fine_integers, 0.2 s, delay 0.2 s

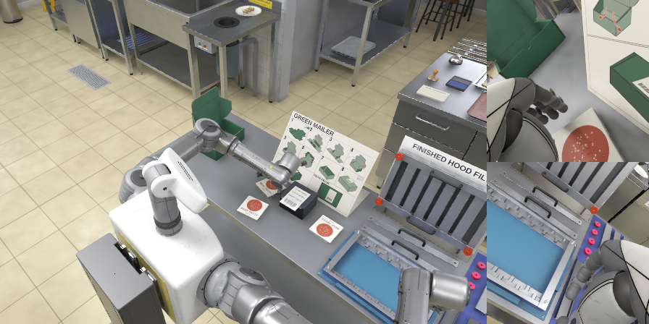R 470 -565 222, -21 0 -98, 98 0 -21, 11, tips 16 31 122, 18 70 124, 7 47 80, -11 43 71. L 679 189 33, -2 2 -100, -18 -98 -2, 104, tips 8 14 131, 25 -116 133, 6 -116 134, -11 -116 130. Base. Camera -224 -568 1245, 51 53 -68, 72 -70 -1
46989,-56475,22163,-21128,-21025,2225,1117,1648,3121,12235,1830,7032,12379,704,4685,8028,-1069,4342,7137,67887,18931,3278,-31096,2788,321,10370,830,1398,13096,2479,-11596,13280,634,-11642,13360,-1124,-11644,12963,0,0,0

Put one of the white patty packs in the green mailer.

46966,-56480,22169,-21127,-21024,2223,1113,1645,3066,12289,1828,7033,12374,698,4685,8086,-1068,4364,7193,67831,18873,1407,-31100,2801,290,10370,846,1387,13073,2474,-11602,13277,631,-11659,13358,-1127,-11637,12966,21,-22,2
